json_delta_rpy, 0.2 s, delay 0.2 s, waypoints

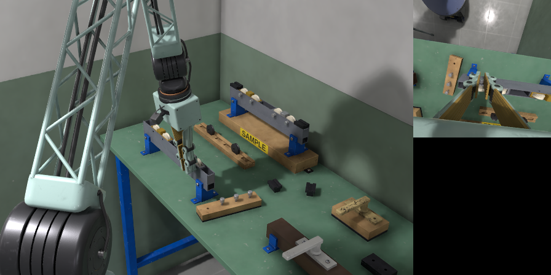R 654 345 115, 14 -3 -99, 21 98 0, 11. Base. Camera -284 -630 991, 62 60 -50, 69 -72 0

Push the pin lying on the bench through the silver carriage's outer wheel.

{"arm": {"position": {"x": 0.2, "y": -0.3, "z": 0.1}, "rotation": {"roll": -0.1, "pitch": 0.1, "yaw": -0.7}, "grip": 0.15}, "base": {"forward": 0.1, "left": 0.0, "turn_left": 0.0}}
